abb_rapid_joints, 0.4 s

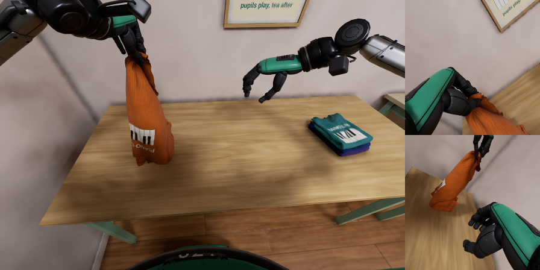R joints 79 70 -68 104 117 -57 -37, 483 -194 363, 11 23 -97, 43 87 26, 32, tips 15 23 124, 21 70 125, 4 70 126, -12 71 122, -28 72 110. L joints 78 50 -54 119 43 -80 53, 537 132 466, 42 -5 -91, -90 10 -42, 1, tips 16 -35 125, 22 -52 126, 5 -51 127, -13 -48 122, -27 -49 109. Torso joints 359. Base. Camera 94 -5 617, 68 -5 -73, -7 -100 0
T_ROB_R: MoveAbsJ [79.0,70.2,-68.2,104.1,117.1,-56.5,-37.1], vmax, fine, tool0;
T_ROB_R: g_MoveTo 31.9;
T_ROB_R: Set_thumb [14.7,23.3,124.1];
T_ROB_R: Set_index [20.9,69.9,125.0];
T_ROB_R: Set_middle [4.2,70.4,125.7];
T_ROB_R: Set_ring [-12.4,70.6,121.5];
T_ROB_R: Set_little [-27.7,72.3,109.5];
T_ROB_L: MoveAbsJ [78.0,49.5,-54.1,119.0,42.7,-79.9,53.1], vmax, fine, tool0;
T_ROB_L: g_MoveTo 1.3;
T_ROB_L: Set_thumb [16.3,-35.3,125.2];
T_ROB_L: Set_index [21.9,-52.1,126.2];
T_ROB_L: Set_middle [4.7,-51.1,126.6];
T_ROB_L: Set_ring [-13.0,-48.0,121.5];
T_ROB_L: Set_little [-27.3,-49.3,109.4];
Set_torso [359.0];
Set_base [0.0,0.0,0.0];

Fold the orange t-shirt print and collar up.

T_ROB_R: MoveAbsJ [72.2,68.5,-62.6,102.9,114.8,-57.6,-37.2], vmax, fine, tool0;
T_ROB_R: Set_thumb [14.8,23.0,125.0];
T_ROB_R: Set_middle [4.3,70.5,125.7];
T_ROB_R: Set_ring [-12.4,70.7,121.5];
T_ROB_R: Set_little [-27.6,72.5,109.5];
T_ROB_L: MoveAbsJ [73.3,48.0,-51.6,118.2,40.4,-80.1,51.5], vmax, fine, tool0;
T_ROB_L: g_MoveTo 0.0;
T_ROB_L: Set_thumb [21.6,-81.8,97.4];
T_ROB_L: Set_index [17.9,-23.8,112.1];
T_ROB_L: Set_middle [5.0,-35.8,117.8];
T_ROB_L: Set_ring [-12.8,-47.1,121.1];
T_ROB_L: Set_little [-27.3,-49.7,109.4];
Set_torso [402.3];
Set_base [0.1,0.0,0.0];
